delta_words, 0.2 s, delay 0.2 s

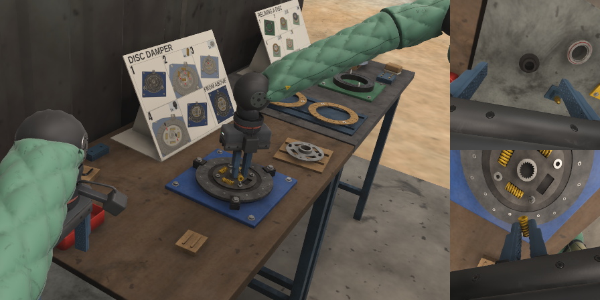R 112 617 1014, 0 100 -1, 96 1 29, 13. L -182 531 550, 0 100 0, -32 0 -95, 110. Camera 707, 6 48 87, 99 -12 0

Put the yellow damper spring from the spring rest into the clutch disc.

R right 28 down 21 away 51 tipaway 1 cw 42 close 13 L near 1 tipaway 0
